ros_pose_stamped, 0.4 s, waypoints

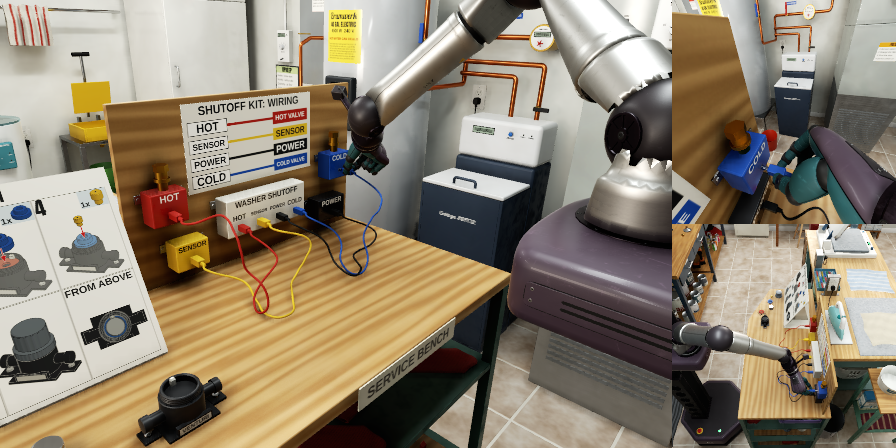R 695 -203 162, 62 0 -78, 0 -100 0, 1, tips 16 35 123, 16 57 126, 7 45 63, -10 43 56, -22 42 51. Base. Camera -41 624 467, 64 -68 -37, -72 -69 2
pose: {position: {x: 0.6947, y: -0.2030, z: 0.1624}, orientation: {x: -0.944, y: 0.003, z: -0.329, w: 0.001}}
gripper: {position: 0.0005}
thumb: {thumb_x: 0.0157, thumb_y: 0.0353, thumb_z: 0.1234}
index: {index_x: 0.0161, index_y: 0.0566, index_z: 0.1257}
middle: {middle_x: 0.0066, middle_y: 0.0450, middle_z: 0.0633}
ring: {ring_x: -0.0105, ring_y: 0.0428, ring_z: 0.0561}
little: {little_x: -0.0219, little_y: 0.0415, little_z: 0.0514}
base: {forward: 0.0000, left: 0.0000, turn_left: 0.000}

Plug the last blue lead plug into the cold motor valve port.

pose: {position: {x: 0.7137, y: -0.1982, z: 0.1624}, orientation: {x: -0.944, y: -0.001, z: -0.329, w: 0.003}}
gripper: {position: 0.0000}
thumb: {thumb_x: 0.0198, thumb_y: 0.0640, thumb_z: 0.1103}
index: {index_x: 0.0220, index_y: 0.0251, index_z: 0.1095}
middle: {middle_x: 0.0065, middle_y: 0.0450, middle_z: 0.0632}
ring: {ring_x: -0.0107, ring_y: 0.0431, ring_z: 0.0562}
little: {little_x: -0.0215, little_y: 0.0415, little_z: 0.0514}
base: {forward: -0.0002, left: 0.0000, turn_left: -0.001}
